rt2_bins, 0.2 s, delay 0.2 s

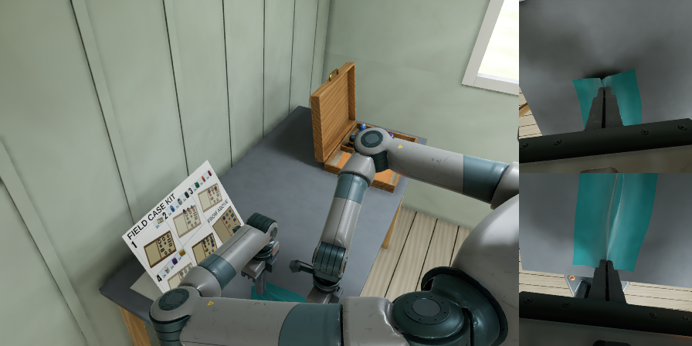R 364 130 72, 1 0 -100, 37 -93 0, 2. L 544 201 72, 0 0 -100, 36 -93 0, 2. Base. Camera -13 621 1045, 64 -48 -61, -60 -80 0

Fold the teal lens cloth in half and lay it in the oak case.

0 128 128 140 128 128 128 248 128 128 140 128 128 128 249 128 128 128
